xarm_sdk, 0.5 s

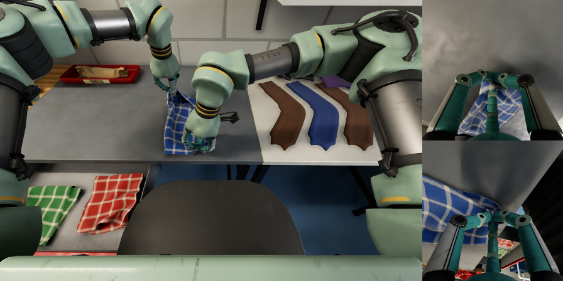R 394 42 801, 1 21 -98, -98 21 3, 3, tips 0 -11 144, 8 3 142, -8 5 142. L 625 156 844, 19 6 -98, 86 -50 13, 0, tips 0 9 143, 6 1 141, -6 -4 142. Base. Head 0 52. Camera 101 1 1201, 62 0 -79, 0 -100 0
right.set_servo_cartesian([394.3, 41.6, 800.6, 178.1, 11.8, -102.8])
right.set_gripper_position(17)
right.move_thumb(0.0, -10.6, 143.7)
right.move_index(8.2, 2.6, 142.3)
right.move_middle(-7.6, 5.1, 142.4)
left.set_servo_cartesian([625.4, 156.2, 844.3, 172.4, -8.4, 61.1])
left.set_gripper_position(0)
left.move_thumb(0.0, 8.7, 142.8)
left.move_index(6.0, 0.9, 140.9)
left.move_middle(-6.4, -4.4, 141.6)
base.move(0.0, 0.0, 0.0)
head.move(0.0, 51.7)

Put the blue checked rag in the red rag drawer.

right.set_servo_cartesian([394.2, 41.4, 800.4, 178.1, 11.7, -102.8])
right.set_gripper_position(105)
right.move_thumb(0.0, 9.8, 130.4)
right.move_index(-17.6, -10.0, 121.6)
right.move_middle(17.0, -9.4, 122.0)
left.set_servo_cartesian([640.8, 155.5, 843.5, 173.2, -6.7, 61.0])
left.set_gripper_position(108)
left.move_thumb(0.0, -10.2, 130.5)
left.move_index(-17.5, 10.0, 122.8)
left.move_middle(17.6, 9.6, 122.2)
base.move(0.1, 0.0, 0.0)
head.move(0.0, 51.6)
